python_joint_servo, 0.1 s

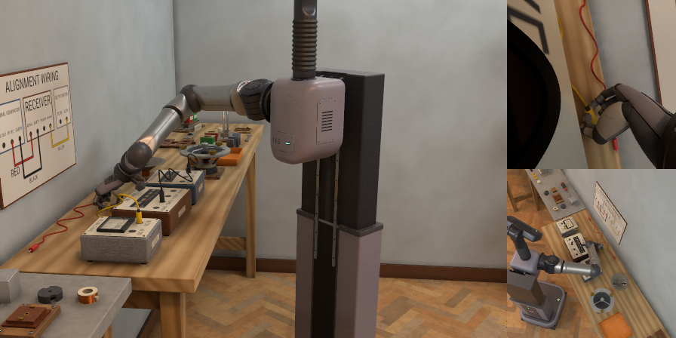R joints 66 85 87 108 33 61 -113, 434 -429 859, -14 -29 -95, 90 -43 0, 2, tips 15 28 90, 16 48 91, 6 37 54, -8 34 49. Torso joints 812. Base. Camera 1118 1075 1418, -62 -74 -26, -77 64 0
arm.servo_j([1.147, 1.481, 1.515, 1.886, 0.574, 1.069, -1.975])
arm.gripper.move(0.002)
arm.move_thumb(0.015, 0.028, 0.090)
arm.move_index(0.016, 0.048, 0.091)
arm.move_middle(0.006, 0.037, 0.054)
arm.move_ring(-0.008, 0.034, 0.049)
torso.move(0.812)
base.move(0.000, 0.000, 0.000)

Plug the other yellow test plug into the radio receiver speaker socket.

arm.servo_j([1.212, 1.536, 1.562, 1.912, 0.726, 1.101, -2.011])
arm.gripper.move(0.000)
arm.move_thumb(0.016, 0.033, 0.088)
arm.move_index(0.017, 0.042, 0.089)
arm.move_middle(0.006, 0.038, 0.053)
arm.move_ring(-0.008, 0.035, 0.048)
